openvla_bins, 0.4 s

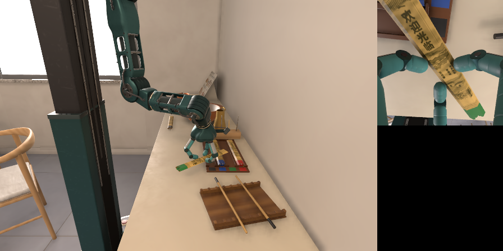R 56 135 794, -1 94 35, -40 31 -86, 37, tips 0 -26 136, 24 14 137, -22 13 135. Base. Camera 460, 1 -94 -35

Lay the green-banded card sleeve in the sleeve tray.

128 128 128 128 128 128 56 128 128 128 128 128 128 128 128 128 166 127 114
